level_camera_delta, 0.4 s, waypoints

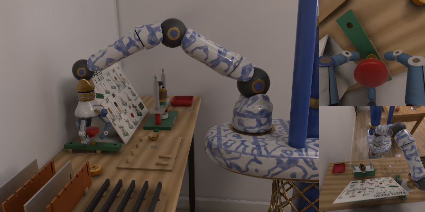R -268 421 1035, -1 100 0, -95 -1 -32, 61, tips 0 -38 140, 33 19 140, -33 19 140. Base. Camera 1273, -1 29 96, 100 5 0

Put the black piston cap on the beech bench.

R500470500500500500511t500495505i503502505m497502505 B500500500
